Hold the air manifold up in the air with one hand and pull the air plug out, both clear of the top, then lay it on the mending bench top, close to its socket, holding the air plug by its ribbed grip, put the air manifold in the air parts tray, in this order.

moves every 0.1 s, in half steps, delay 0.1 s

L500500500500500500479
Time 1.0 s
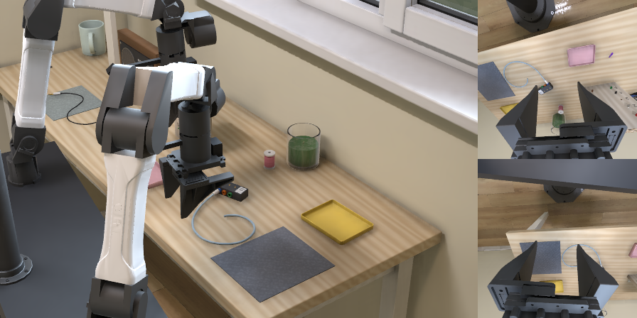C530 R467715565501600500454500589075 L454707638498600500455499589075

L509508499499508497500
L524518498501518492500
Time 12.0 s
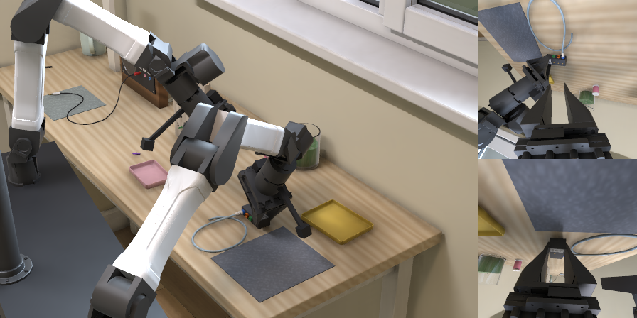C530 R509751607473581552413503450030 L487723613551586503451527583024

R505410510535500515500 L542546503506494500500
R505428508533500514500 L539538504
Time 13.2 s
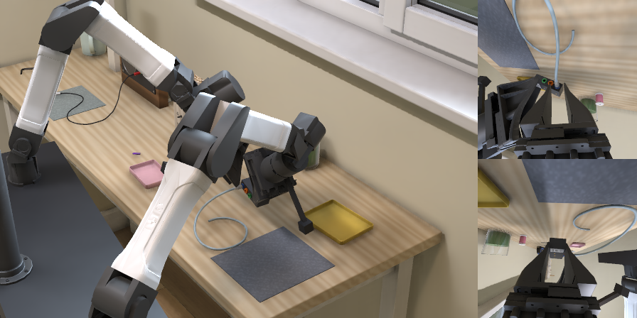C530 R509738607464565567413503451030 L496737614549587507448522582024

hold
hold
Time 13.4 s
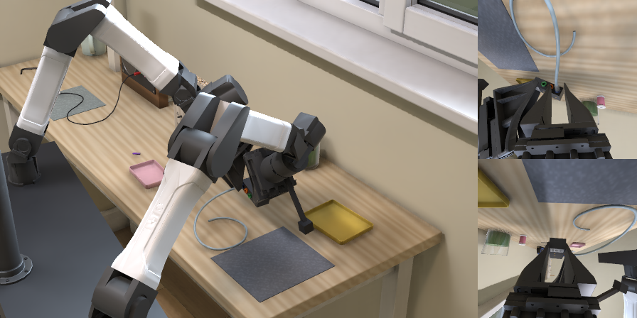C530 R509738607464565567413503451030 L497739614548587507448522582024

hold
L514504497498500495500
L517506496498500495476
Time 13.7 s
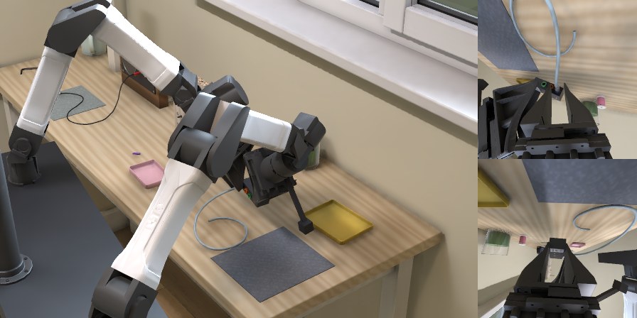C530 R509738607464565567413503451030 L497739614548587507448522582024

L515508495
hold
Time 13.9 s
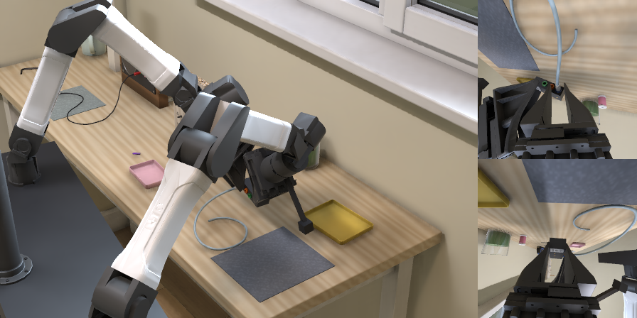C530 R509738607464565567413503451030 L498739614550587507448523582024

hold
L506504496
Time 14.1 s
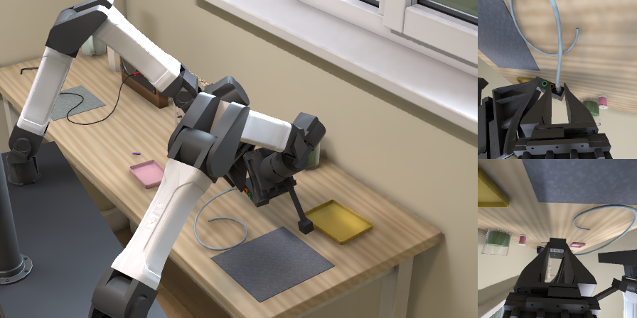C530 R509738607464565567413503451030 L498739614550586507448523582024

hold
R500476504508500501500 L506502496
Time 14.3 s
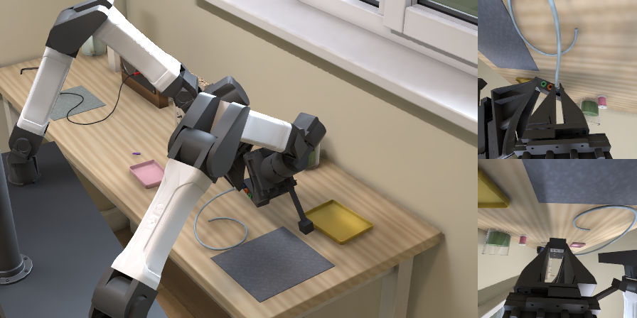C530 R509738607464565567413503451030 L498739614550587507448523582008

L498500493499500497500
R498478506 L491496490501500498500
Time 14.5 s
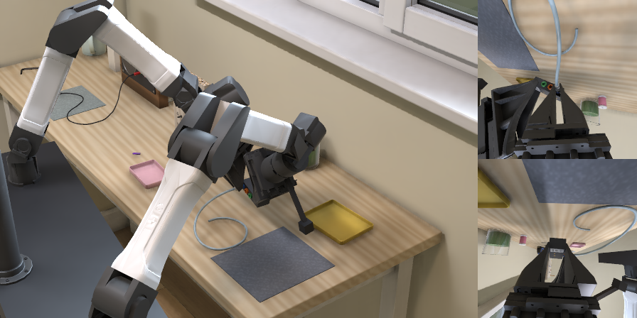C530 R509738607465565567413503451030 L498739614549587507448523582008

L481496487
L475494482501500498500
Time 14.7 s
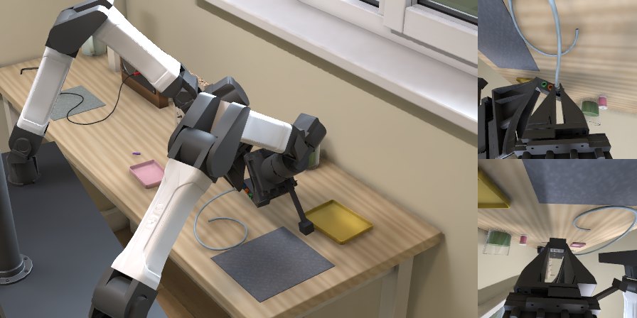C530 R509738607465565568413503451030 L498739613550586507448523582008

L472494479
R498476506 L472494479
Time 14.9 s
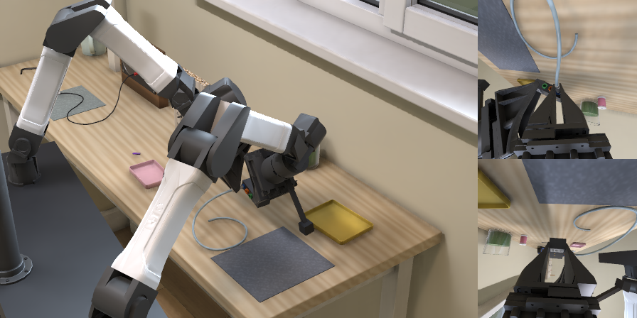C530 R509738607465565568413503451030 L496739612550586507448523582008

L474492479
L475490480
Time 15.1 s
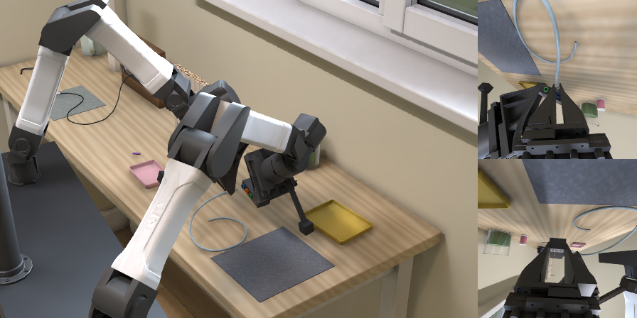C530 R509738607465565568413503451030 L493740611549587507448523583008

L484490486
hold
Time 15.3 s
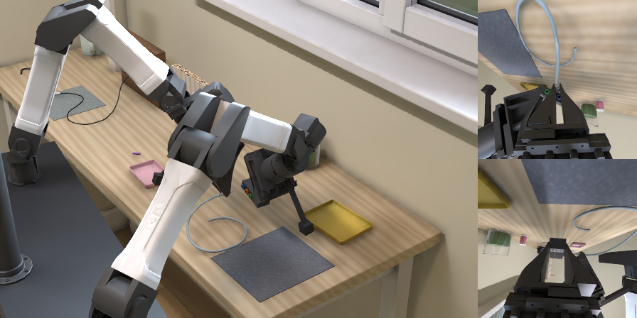C530 R509738607465565568413503451030 L490740609549587507448523582008

hold
hold
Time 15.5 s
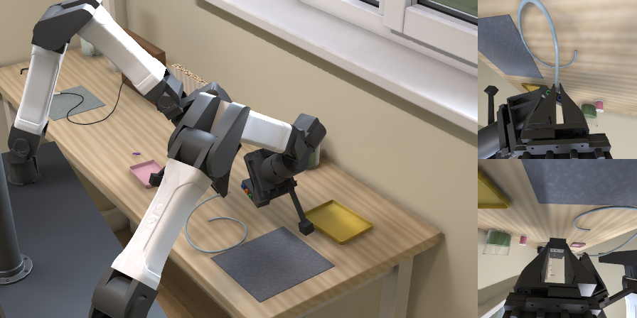C530 R509738607465565568413503451030 L489739608549587507448523583008

R511476506504512501500 L509500516502502505500
R523476507501526503500 L518510537506506513500
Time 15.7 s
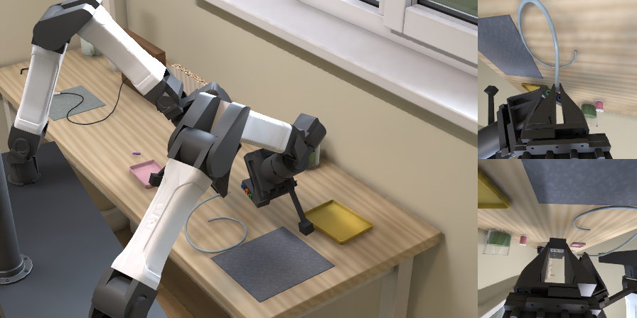C530 R509738607465565568413503452030 L490739609549587507448523582008

R539480504497544501500 L532522557511512523500
R552482502494556500500 L540534575513514528500
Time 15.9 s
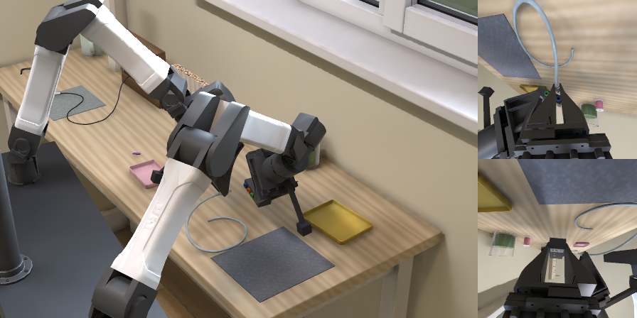C530 R511738607472566570407500462030 L492740613544589508450517585008

R563482498492564499500 L539540585515516533500
R567482497492566499500 L535544583515516535500
